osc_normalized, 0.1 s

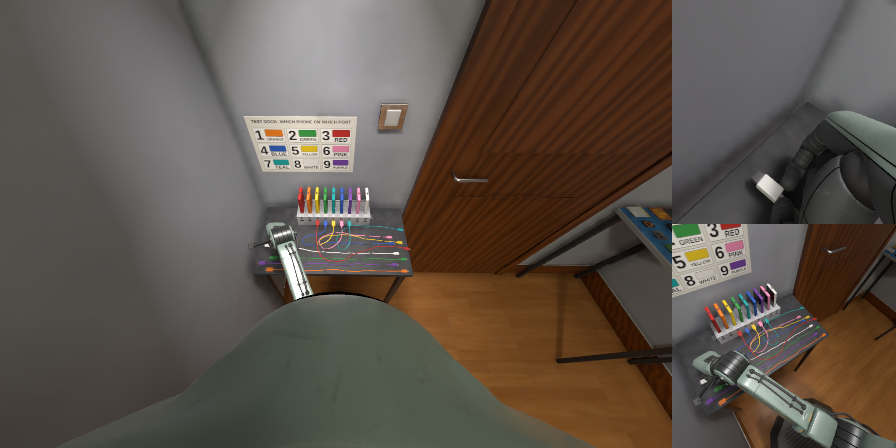R 580 286 799, -9 23 -97, 97 24 -3, 1, tips 22 40 128, 24 69 130, 8 52 82, -13 50 73. Base. Camera 102 2 1644, 58 1 -82, 2 -100 0

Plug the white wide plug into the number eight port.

[0.001, -0.022, 0.044, 0.000, 0.000, 0.000, 1.00, 0.000, 0.000, 0.000, 0.000, 0.000, 0.000, 0.000, 0.000, 0.000, 0.000, 0.000, 0.000, 0.000, 0.000, 0.000]
